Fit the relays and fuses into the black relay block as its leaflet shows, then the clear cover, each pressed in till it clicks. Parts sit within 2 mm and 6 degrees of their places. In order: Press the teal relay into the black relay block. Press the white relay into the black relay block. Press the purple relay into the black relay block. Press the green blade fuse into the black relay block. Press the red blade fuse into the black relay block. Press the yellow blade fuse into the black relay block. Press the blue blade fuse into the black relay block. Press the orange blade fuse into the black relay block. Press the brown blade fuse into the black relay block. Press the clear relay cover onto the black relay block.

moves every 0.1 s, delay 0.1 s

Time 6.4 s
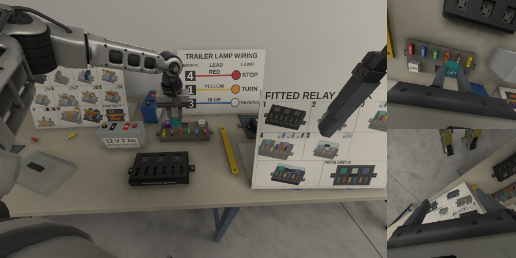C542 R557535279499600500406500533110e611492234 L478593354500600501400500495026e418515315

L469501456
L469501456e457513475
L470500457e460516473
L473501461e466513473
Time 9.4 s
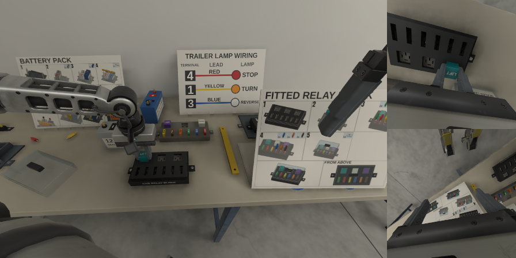C542 R557534279499600500406500533110e611491234 L457602323500600500400500494026e392528298

L500514500
L500520500
L499524500
L499522500
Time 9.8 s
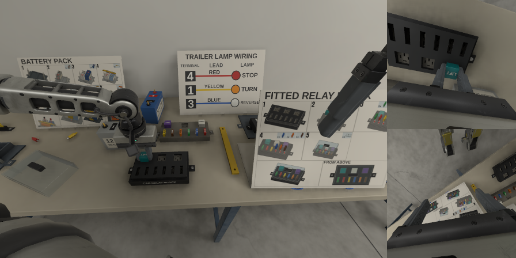C542 R557535280499600500406499533110e611492234 L457604324500600500400500495026e392528300

L499521500
L499511500
L499501500
L500499500
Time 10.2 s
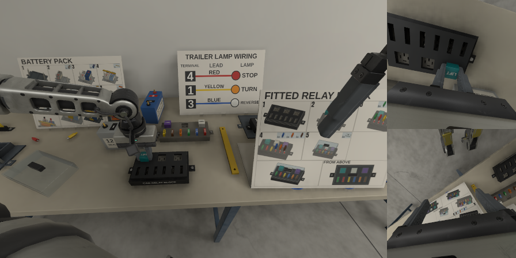C542 R557535279499600500406500533110e611492234 L457604323500600500400500494026e392528298

L500499500
hold
hold
L500499500500500500514
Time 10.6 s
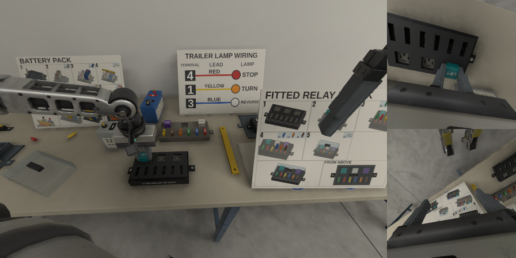C542 R557534279499600500406500533110e611491233 L457604323500600500400500494026e392528298

hold
hold
hold
L500499500
L500491500
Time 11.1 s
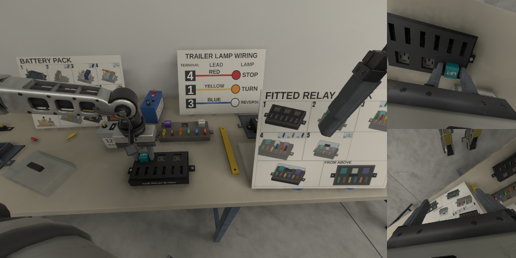C542 R557534279499600500406500533110e611491234 L457603323500600500400500494040e392528298

L501482501
L507479507
L515480514e515488514
L526488524e526484524
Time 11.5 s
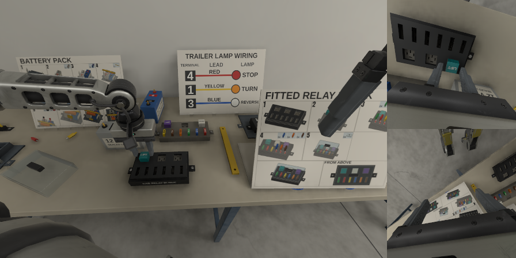C542 R557534279499600500406500533110e611491234 L460595326500600500400500494040e394525301

L533495531
L536500535
L538500535
L538501535
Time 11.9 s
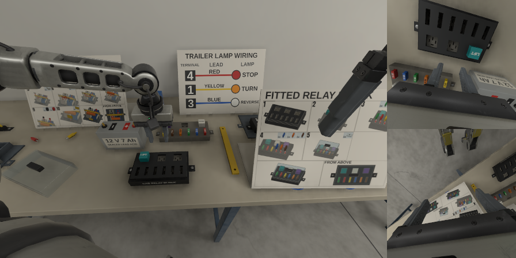C542 R557534279500600500406500533110e611491234 L475594340500600499400500494040e410521313

L537501535
L537500535
L537500535
L537500535
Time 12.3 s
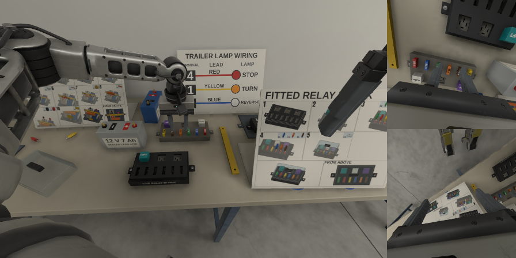C542 R557534279500600500406500533110e611491234 L489594353500600499400500494040e429523321

L536501534
L533502532
L528504528
L518509518
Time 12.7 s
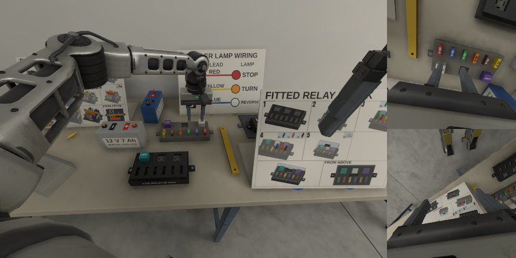C542 R557534279500600500406500533110e611491234 L503594367500600499400500494040e450527324

L508514508
L501511504
hold
hold
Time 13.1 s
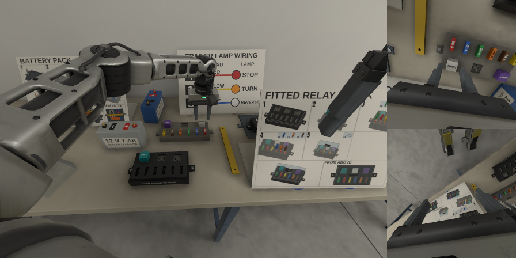C542 R557534279500600500406500533110e611491234 L507599371500600499400500494040e454530324

hold
L500506500
L500513499e502503500
L500516499
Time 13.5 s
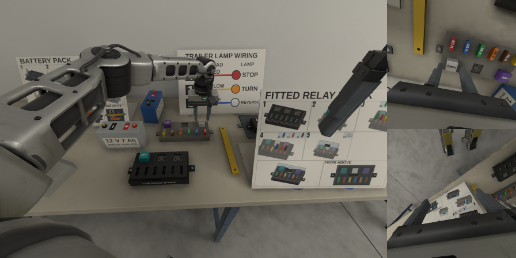C542 R557535279499600500406500533110e611491234 L507602371500600500400500494040e454531324

L500513500
L500510500
L500505500
hold
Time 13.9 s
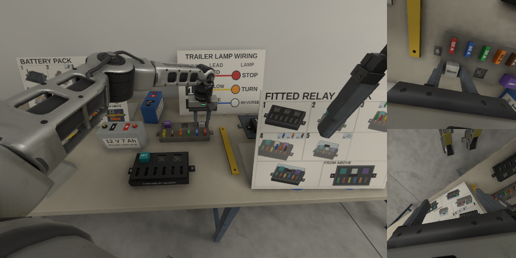C542 R557535279499600500406500533110e611492234 L507606371500600500400500494040e455533324

hold
L500500500500500500476
hold
hold
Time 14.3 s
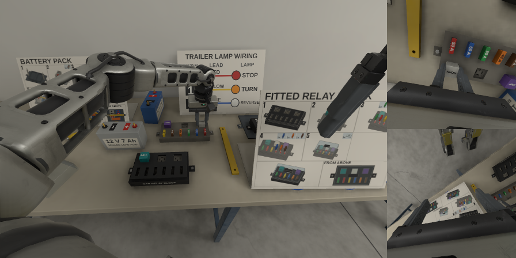C542 R557535279499600500406500533110e611492234 L507606371500600500400500494026e455533324

hold
L500494500
L500484500
L498473498
L494465493
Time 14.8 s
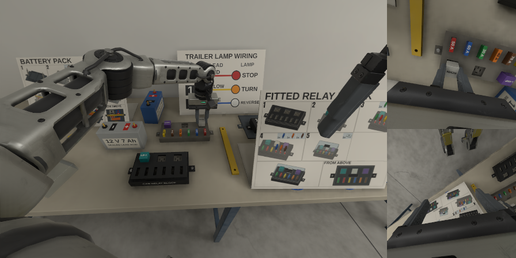C542 R557535279499600500406500533110e611492234 L506598370500600500400500494026e453530324

L486468483
L477480470
L469492461
L466498457e449488490
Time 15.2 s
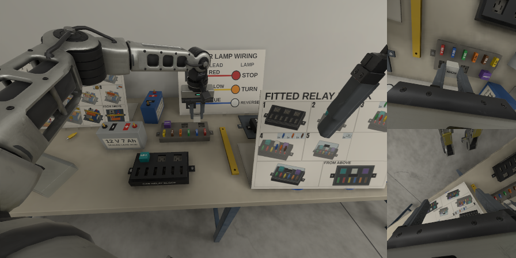C542 R557535279499600500406500533110e611492234 L498590359500600500400500494026e437522323

L465500456e452490487
L465500455
L465500456
L465501456
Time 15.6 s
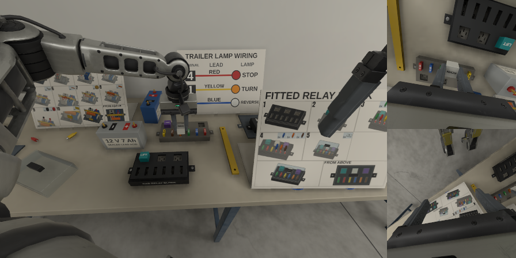C542 R557534279499600500406500533110e611492234 L483590340500600500400500495026e417519316

L467503459
L471506463
L479512473e478505486
L489519486e493504495
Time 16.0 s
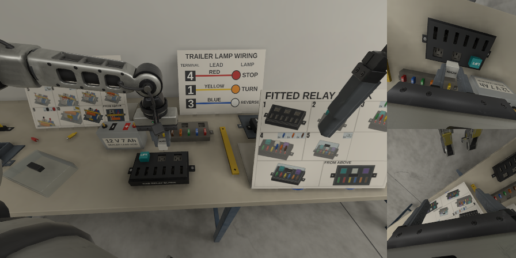C542 R557534279499600500406500533110e611492234 L471592325500600500400500494026e403521308

L497517496e501505501
L499509500
L500502500
hold
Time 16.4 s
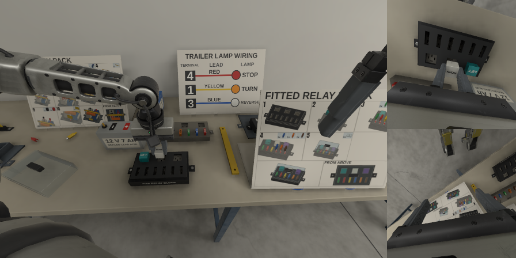C542 R557535279499600500406500533110e611492234 L470597324500600500400500494026e403523308

hold
L500504501
L500508500
L500509500
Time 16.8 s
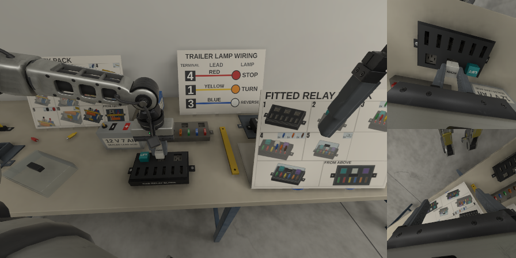C542 R557535279499600500406500533110e611491234 L471599324500600500400500494026e403523308

L500507500
L500506500
L500508500
L500515500
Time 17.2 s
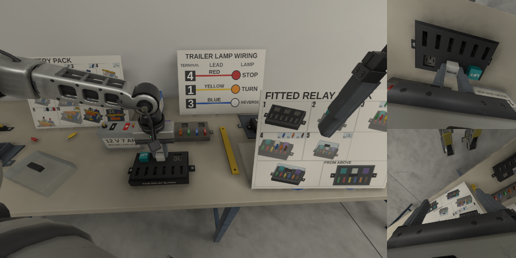C542 R557535280499600500406500533110e611492234 L471601324500600500400500494026e403524309

L500522500
L500522500500501500500
L500517500
L500509500
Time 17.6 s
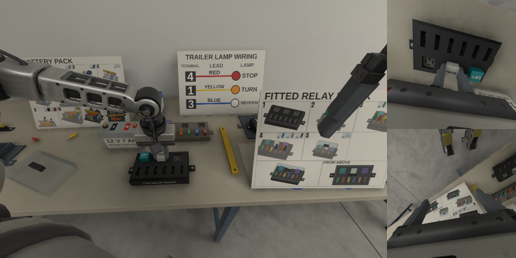C542 R557535280499600500406500533110e611492234 L471603324500600500400500495026e404525310

L499501500
L500499500
L500498500
hold
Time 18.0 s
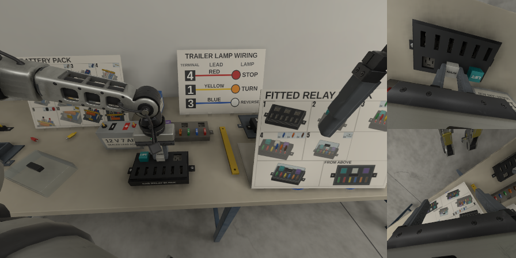C542 R557534279499600500406500533110e611491233 L471603324500600500400500495026e404525309

hold
L500498500500500500514
hold
hold
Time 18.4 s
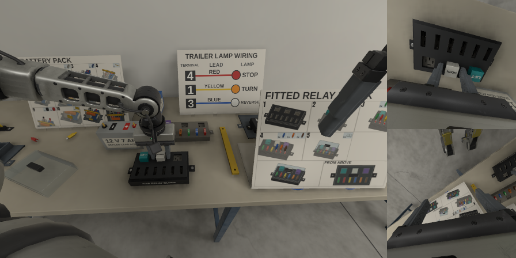C542 R557534279499600500406500533110e611491234 L471603324500600500400500495040e404525309

hold
L500499500
L500492500
L500484501
L500481509e499490498
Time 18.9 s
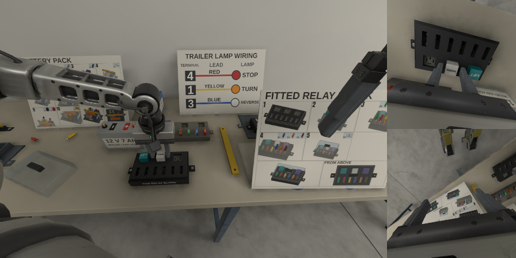C542 R557535279499600500406500533110e611491234 L471599324500600500400500495040e403524309

L500483519
L500489533
L500496543
L499500548
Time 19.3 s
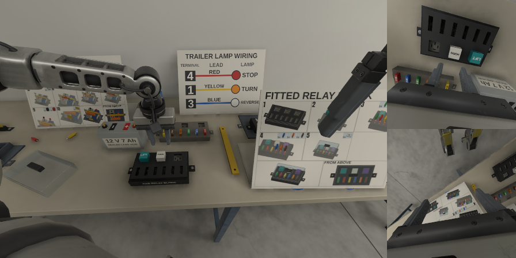C542 R557535279499600500406500533110e611492234 L470594339500600500400500495040e406522310

L499500550
L499500550
L500501549e522501512
L500502544e524500512
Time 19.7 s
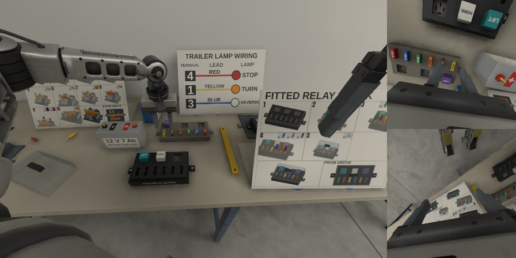C542 R557535279499600500406500533110e611491234 L470594358500600499400500495040e414523315

L499504537
L499509524
L500513511
L500510503
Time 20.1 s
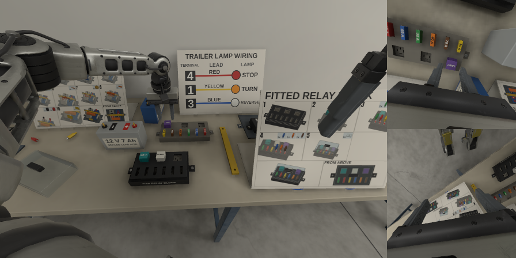C542 R557535279499600500406500533110e611492233 L470598369500600499400500495040e421525319

hold
L500501500
hold
L500501500
L500507500
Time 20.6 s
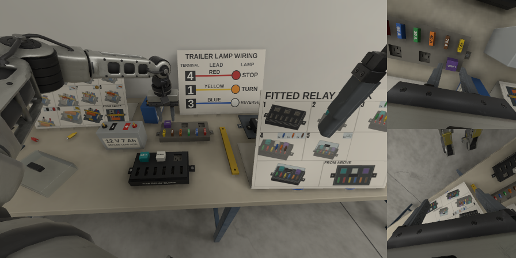C542 R557535279499600500406500533110e611492234 L470599369500600500400500495040e421525319

L500513499
L500515499
L500513500
L500509500
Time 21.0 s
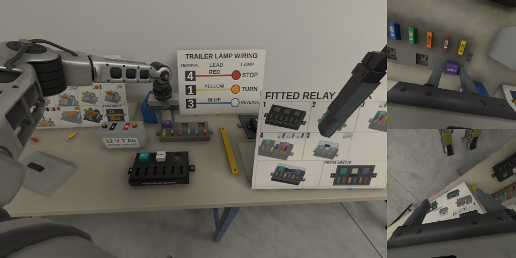C542 R557535279499600500406500533110e611492234 L470605369500600500400500495040e422528319

L500505500
hold
hold
L500500501500500500476
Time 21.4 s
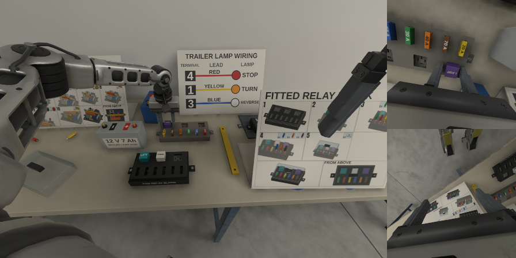C542 R557535279499600500406500533110e611492234 L470606369500600500400500495040e422529320

hold
L500500500
hold
L500498499
L500490500
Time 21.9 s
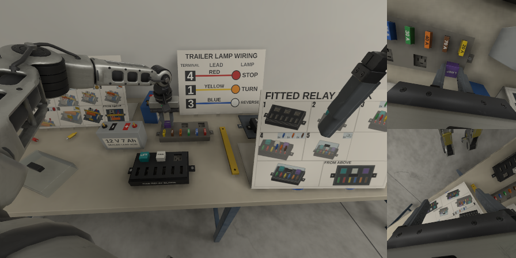C542 R557535279499600500406500533110e611492234 L470606369500600500400500495026e422529319

L500479499
L502469495
L504465487
L509473472
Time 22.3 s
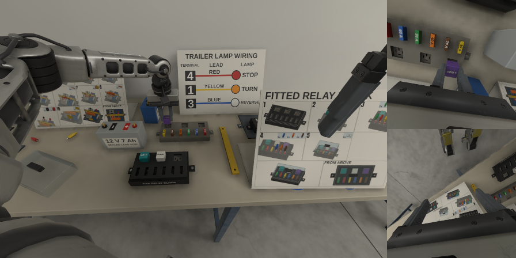C542 R557535279499600500406500533110e611492234 L470594366500600500400500495026e419524318

L514486458
L516495451e489490493
L517499448
L517500447
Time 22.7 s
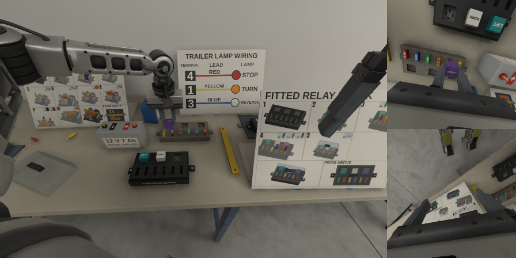C542 R557534279499600500406500533110e611492234 L477590347500600501400500495026e414519315

L517501448
L515504454
L513508462
L508515477
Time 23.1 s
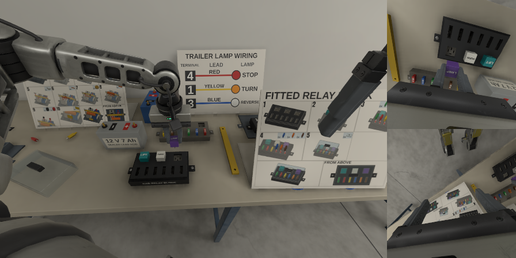C542 R557534279499600500406500533110e611491234 L484592326500600500400500495026e415519315

L503519490e504503503
L501513498e503502502
L500504500
hold
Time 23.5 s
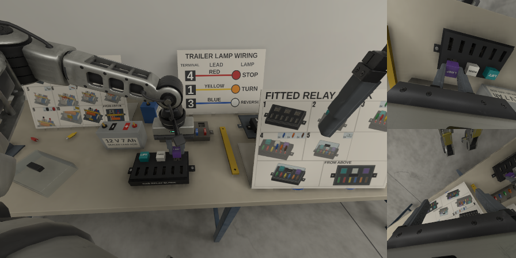C542 R557534279499600500406500533110e611491234 L485597324500600500400500495026e417520316

hold
L500504501
L500508501
L500509500
L500508500
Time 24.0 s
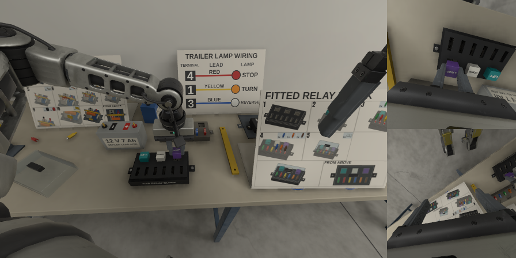C542 R557535279499600500406500533110e611491234 L485599325500600500400500495026e417521317

L500507500
L500507500
L500515500
L500523500
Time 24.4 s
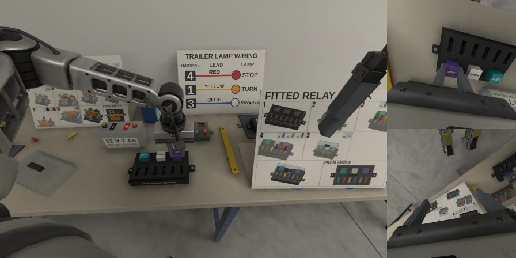C542 R557535280499600500406500533110e611492234 L485602325500600500400500495026e417523317

L500523500
L499520500
L499509500
L499500500
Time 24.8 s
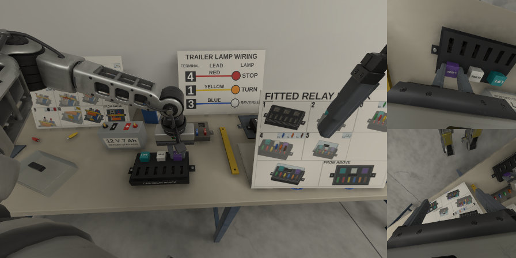C542 R557535280499600500406500533110e611492234 L485603325500600500400500495026e418524318

L500498500
hold
L500498500
hold
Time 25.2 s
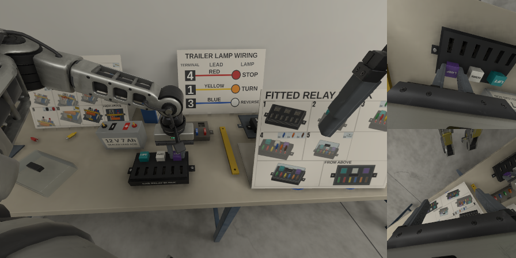C542 R557534279499600500406500533110e611491234 L485603324500600500400500495026e417523317

L500498500500500500514
hold
hold
hold
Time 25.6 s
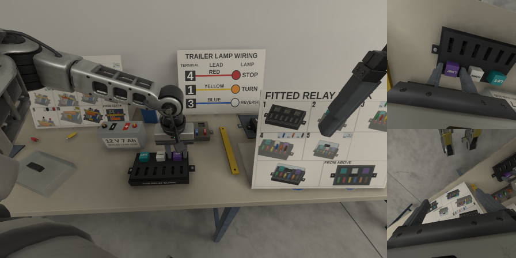C542 R557534279499600500406500533110e611491234 L485602325500600500400500495040e417523317

L500499500
L500492500
L500484501
L502481508
L505483518499500500493e506491501
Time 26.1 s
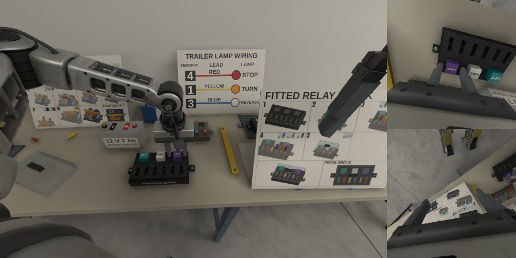C542 R557534279499600500406500533110e611492234 L485597326500600501400500495040e417521316

L509490531e511493504
L512497542500500500491
L513500547
L513501546500500500494
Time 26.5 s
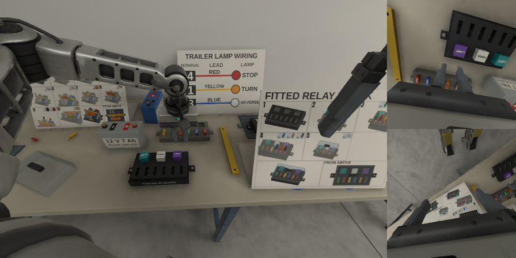C542 R557535279499600500406500533110e611492234 L489594340500600500400500495025e424520319

L511504542
L509508534
L506513521
L503517509
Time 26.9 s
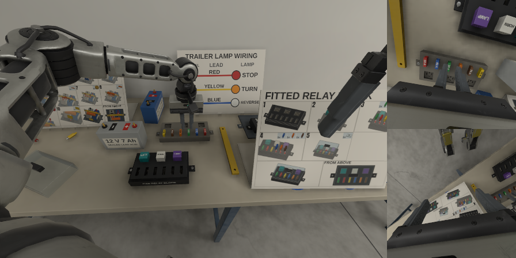C542 R557535279499600500406500533110e611492233 L493597357500600499400500495019e433524322

L500512502
hold
L500500500
hold
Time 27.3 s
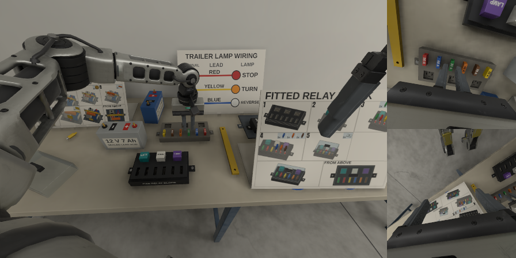C542 R557535279499600500406500533110e611492234 L493600357500600500400500495019e433526323

L500501500
L500506500
L500511499
L500513500
L500511500
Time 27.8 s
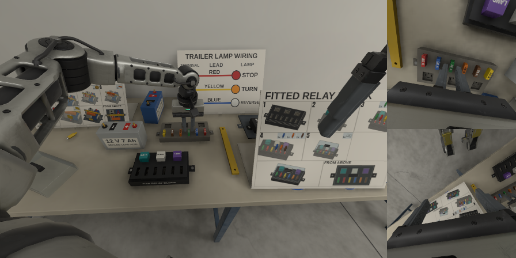C542 R557535279499600500406500533110e611492234 L493604357500600499400500495019e434528323

L500507500
L500504500
hold
hold
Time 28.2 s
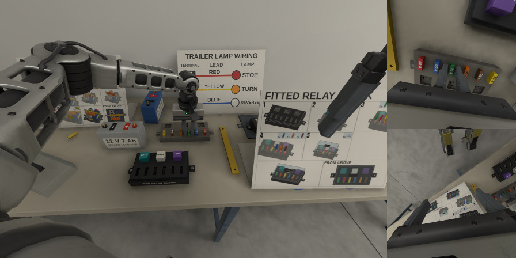C542 R557535279499600500406500533110e611492234 L493606357500600499400500495019e434529323

L500500500500500500481
hold
hold
hold
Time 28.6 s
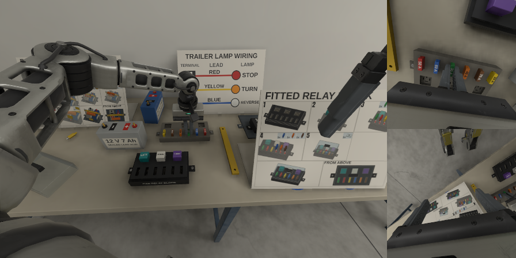C542 R557535279499600500406500533110e611492234 L493606357500600499400500495007e434529323

L500498500
L500489500
L500478500e497485498
L496468495
